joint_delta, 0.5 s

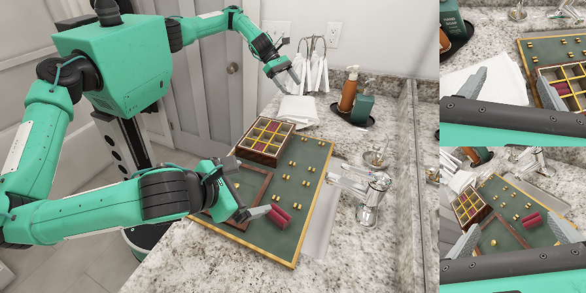R joints 54 52 -39 92 -74 65 -26, 682 -259 206, 33 78 -53, 82 -52 -26, 110. L joints 88 78 -95 125 -128 41 44, 598 325 168, 74 -26 -62, -34 -94 0, 82. Torso joints 678. Base. Camera 822 -574 599, -43 65 -63, 86 50 -7

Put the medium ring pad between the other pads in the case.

R614459311434507442379500 L500500500501501500500500 B500500500
